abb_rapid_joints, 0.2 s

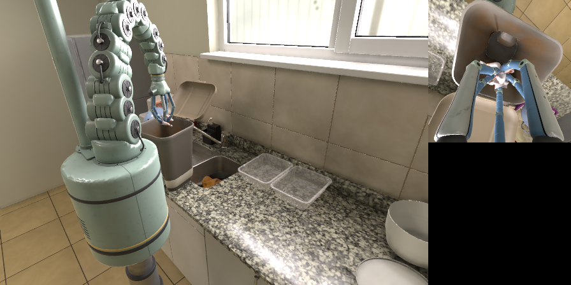R joints -40 9 -1 24 3 18 -32, 356 285 354, 0 0 -100, 31 95 0, 5, tips 0 -6 191, 12 -4 191, 6 8 191, -5 7 191, -12 -4 192. Torso joints 426. Camera -193 -750 790, 57 69 -45, 75 -66 -5
MoveAbsJ [-40.1,9.4,-1.2,24.2,2.5,18.4,-32.2], vmax, fine, tool0;
g_MoveTo 4.8;
Set_thumb [0.0,-6.2,191.2];
Set_index [11.6,-3.8,191.4];
Set_middle [6.1,8.4,191.1];
Set_ring [-5.4,7.4,190.8];
Set_little [-11.8,-3.8,191.6];
Set_torso [426.4];

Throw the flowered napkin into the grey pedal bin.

g_MoveTo 0.0;
Set_thumb [0.0,1.6,187.4];
Set_index [-2.2,0.2,186.6];
Set_middle [-1.5,-2.1,185.9];
Set_ring [1.3,-2.2,186.4];
Set_little [2.1,1.1,186.3];
